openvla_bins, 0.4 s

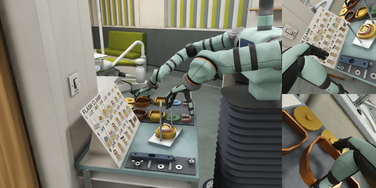R 17 49 1492, 3 93 35, -98 -5 21, 81, tips 12 -8 103, 18 95 100, 3 95 102. L 139 55 800, 4 94 35, 71 22 -67, 81, tips 13 10 103, 18 -89 104, 3 -90 105. Base. Camera 1396, -4 -94 -35

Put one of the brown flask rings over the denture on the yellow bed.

139 115 61 127 140 133 240 128 128 128 128 128 128 128 128 128 128 128 128 128 128 128 255 128 128 128 128 128 128 128 128 128 128 128 128
